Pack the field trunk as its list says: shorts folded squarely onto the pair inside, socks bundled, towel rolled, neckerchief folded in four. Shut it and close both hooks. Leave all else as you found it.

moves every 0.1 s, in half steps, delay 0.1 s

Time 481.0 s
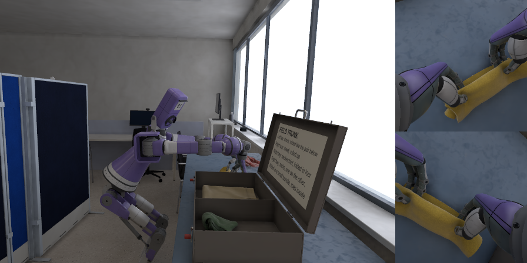C508 R561630663430572502572570502016t517533623i521563625m504564625r487560621e512575625 L560630698435570471425435512012t516466624i521439625m504438625r487442622e506588747

R504500500500500496500 L504498500501500492500t500493498i500503499r500499499
R506498498501500490500t499508498 L504496500501500482500t500499500i500500501m500499500r500496499
R506496498501500484500t499507499 L504496502500500478500t499503501i500498501m500498501r500494500
R504496500501500482500t499506499i500496500r500499500 L504496502500500478500t499504500i500497500m500497500r500494500
R506496500501500480500t499503499i500498500m500499500r500501500 L506496500499500480500t499504500m500498500e488496529
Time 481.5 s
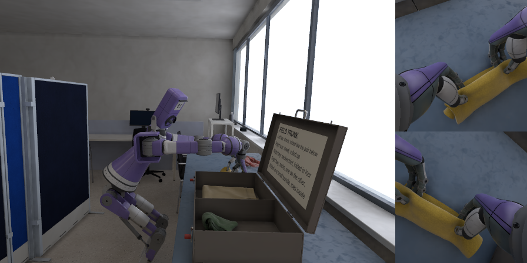C508 R562630663437577502577563502015t517533624i521563625m504564625r487560621e512574621 L561630698444577471418444512017t516469625i521437626m504436626r487437622e504589752

R506496500501500480500t499498500i500501500m500501500r500504500 L506496500501500482500i500498500
R504494498500500478500t499495501i500502500m500502501r500506500 L504494500502498478500t499502500i500498500m500499500r500499500
R502494498500500476500t499495500i500503500m500502500r500506500e491480461 L502496500500498474500t499503500m500499500r500498500
R502492500502500474500t499496500i500503500m500502500 L502492500500500474500m500499500
R502492502502500476500t499496500m500502500r500503500 L502492500500500476500t500501500i500499500m500498500r500498500
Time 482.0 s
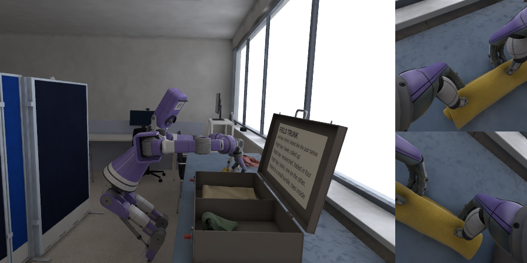C508 R564629663454589502589546502024t516527624i521566625m504566625r487566621e510571611 L563629698461588471408463511025t515474624i521433625m504434625r487434622e500589760

R502494500502500476500t499498500 L502494500500500476500
R502494500502500478500t500498500i500502500m500502500r500503500 L502496500500500478500t500501500i500498500m500498500r500498500
R500494500501500480500 L502494500501500480500
R502492500501500480500t500498500i500503500m500503500r500503500 L502492498501500480500t500502500i500498500m500498500r500497500
R498484500501500482500t500498500 L500486500501500482500t500502500i500497500m500497500
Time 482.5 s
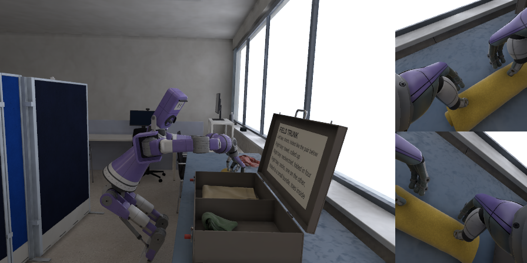C508 R565628663473596503596527503030t515524624i521569625m504569625r487570621e507568603 L564627698480594472402482510029t515475624i521431625m504431625r487431622e497590766

R494476500499500484500t500497500i500503500m500503500r500502500 L494478500499500484500
R492472499499500484500r500502500 L492472501499500486500t501503500i500497500m500497500r501497500
R492474501501500486500t500497500i500502500m500502500r500502500 L492472501501500488500
R494480504501500492500t500493500i500507500m500507500r500507500e493484491 L491474507501500492500t500508500i500493500m500493500r500493500
R494488506t500488500i500512500m500512500r500512500e498488502 L487478517500500496500t500512500i500488500m500489500r500488500
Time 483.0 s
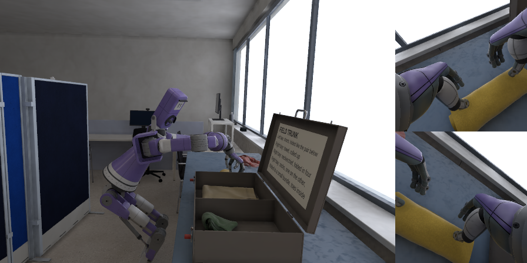C508 R564622663488599503599512503037t515521624i521573625m504573625r487573621e504565598 L563622698493596473401496510036t515479624i521428625m504427625r488427622e494589770

R489490513498500498500t500484500i500516500m500516500r500515500e500488506 L480474529498500496500t500511500m500489500e480486529
R487488517496500498500t500482500i500518500m500518500r500517500 L473468538500500496500
R485482519t500486500i500514500m500514500r500514500 L469456546500500494500
R482488521496500498500 L464456550500502494500
R484488523498498496500i500502500 L464456550501500492500
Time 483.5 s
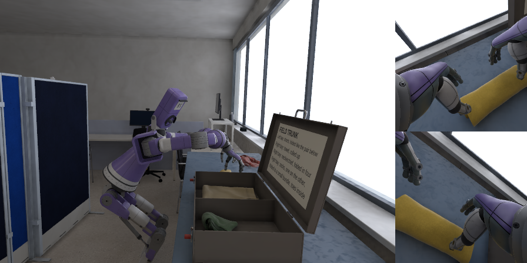C508 R561619667490599501599510502083t515498624i521596626m504596626r487596622e504561599 L557613707498596472401501510059t515490624i521416625m504416625r488416622e487586779

R486492521498500494500 L462460547503500492500
R486496521499500488500 L461460545507498486500
R486498521499500484500 L459462545511498481500
R487500519501500482500 L455462545512498479500
R489502519501500482500 L454460547512498479500
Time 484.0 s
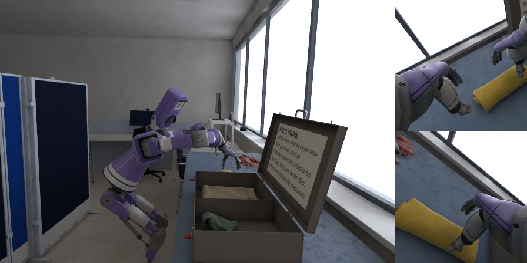C508 R558617672500600500600500502086t515496624i521597626m504597625r487598622e505560602 L547602720511597478401513510059t515490624i521416625m504416625r488415622e475582790

R489504519499500484500e501494508 L454460549512496479500
R486504521499500484500e503492514 L454462549512496479500
R486502521501500484500 L452462547512498479500
R488502521501500484500 L454462547511498481500
R489502519501500486500 L459466543511498483500
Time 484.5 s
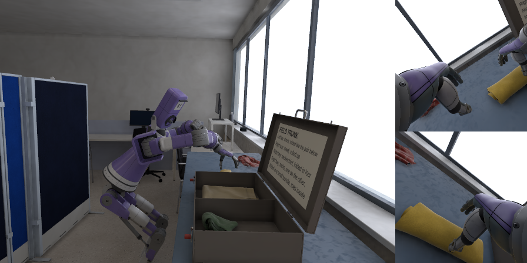C508 R556618678515599500599485502086t515496624i521597626m504597625r487598622e506559604 L535591733531594489406532509059t515490624i521416625m504416625r488416622e457578799

R491502515501500488500 L467472536509498487500
R493502512501500490500 L476480524507498488500
R497502508 L483488517505498492500
R498502504500500498500 L491494509
hold
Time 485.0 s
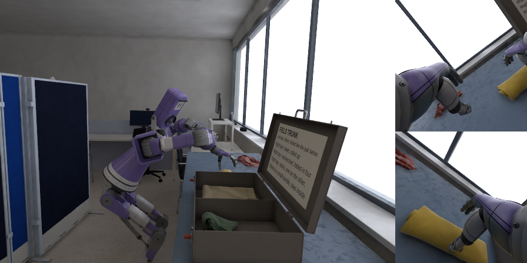C508 R554618681524597501597476502086t515496624i521597626m504597625r487598622e507560607 L529586741542591495410542510059t515490624i521416625m504416625r488416622e442576802

hold
hold
R502506500t500497500i500503500m500503500r501503500
R504512498500500504500
R504522498500500506500
R506526496499500508500r500501500
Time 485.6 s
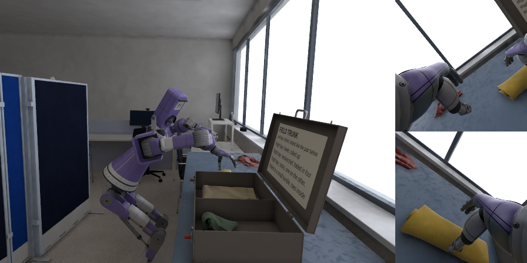C508 R554619681523597501597477502091t515494624i521600626m504600625r488600622e507561607 L529586741541591495410542510059t515490624i521416625m504416625r488416622e442575802

R506532496499498510500
R506536496499498510500e502512500
R506538496499500508500e504512506
R504536498499500508500
R502532498500500506500
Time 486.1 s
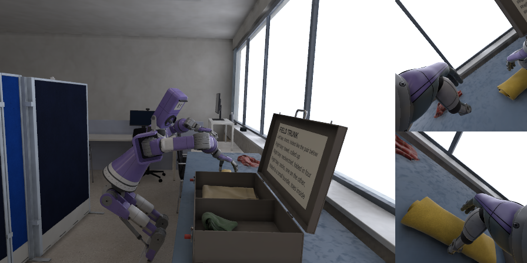C508 R556628680515599500599485503092t515493624i521600626m504600625r488601622e508564607 L529586741541591495410542510059t515490624i521416625m504416625r488415622e442575802

R502526500500500504500
R502520502500500504500
R500514502t500503500i500498500m500498500r500498500
R500506500t500504501m500499500r500497500
R500502500500500498500t500509502i499496501m500498500r500495500
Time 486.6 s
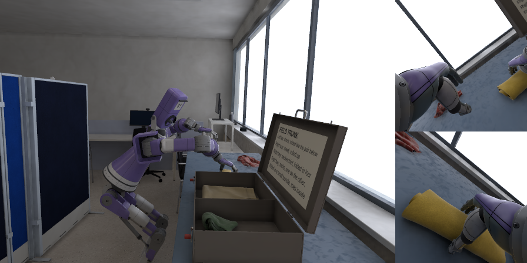C508 R556634680510599500599490503091t515494624i521600626m504600625r488601622e509568608 L529586741541591495410542510059t515490624i521416625m504416625r488415622e442575802

R500498500t500503500i500497500m500496500
R498498500500500498500t500501500i500499500m500499500r500496500
Rt500503500i500498500m500499500
R500498500500500498500t500500499i500498499m500496500r500496500
Rt500501499r500496500
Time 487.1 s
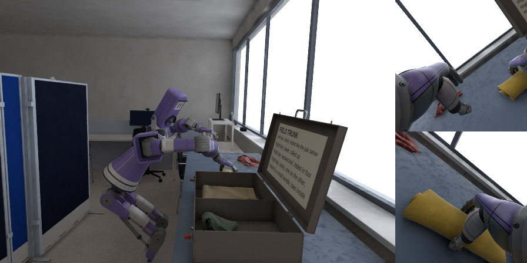C508 R556634680512599500599488503082t515500625i521596626m504597625r488594622e509568608 L529586741541591495410542510059t515490624i521416625m504416625r488416622e442575802

R500498500500500498500t500502499i500497500m500495500r500495500
R500498500500500498500t500503500i500495500m500495500r500495500
R500498500500500498500t500505500i500494500m500495500r500495500
R500498500500500498500t500505500m500495500r500496500
R500498500500500498500i500495500m500495500r500495500
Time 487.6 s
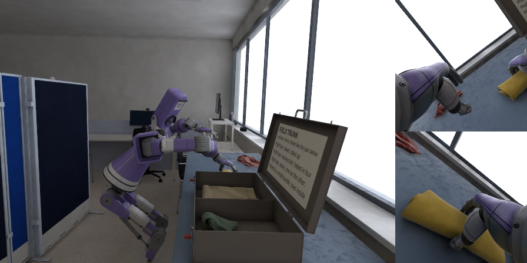C508 R556634680514599500599486503071t515504625i521589625m504589625r488587622e509568608 L529586741541591495410542510059t515490624i521416625m504416625r488415622e442575802

R500498500500500498500t500504500i500494500m500495500
R500498500500500498500t500504500m500495500r500495500
R500500500500500498500t500504500i500495500m500495500r500496500
R500500500500500498500t500504500i500495500m500495500r500495500
R498498500500500498500t500504500i500495500m500495500r500496500
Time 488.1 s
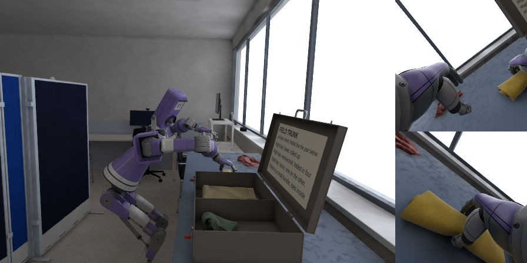C508 R556633680515599500599485503057t515510624i521582625m504582625r488581622e509568608 L529586741541591495410542510059t515490624i521416625m504416625r488415622e442575802

R498498500500500498500t500507500i500495500m500495500r500495500
R500498500t500504500i500495500m500495500r500496500
R500500500500500498500t500504500m500496500
Rt500504500i500495500m500495500r500496500
Rt500504500i500495500m500495500r500495500
